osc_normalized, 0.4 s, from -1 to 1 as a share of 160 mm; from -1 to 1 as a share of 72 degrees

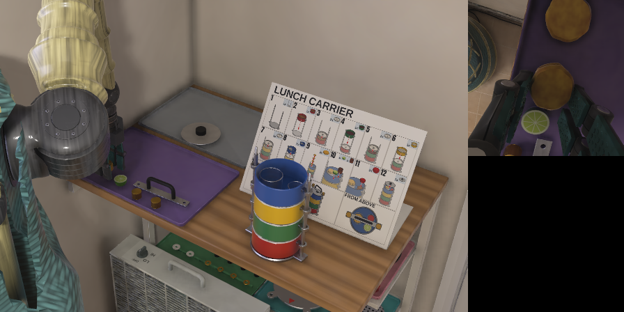R 585 -290 908, 0 0 -100, 68 -73 0, 41. Base. Camera -882 -269 1985, 79 -20 -59, -23 -97 2

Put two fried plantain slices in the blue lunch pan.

[-0.258, -0.288, 0.533, 0.000, -0.002, -0.011, 0.29, 0.000, 0.000, 0.000]
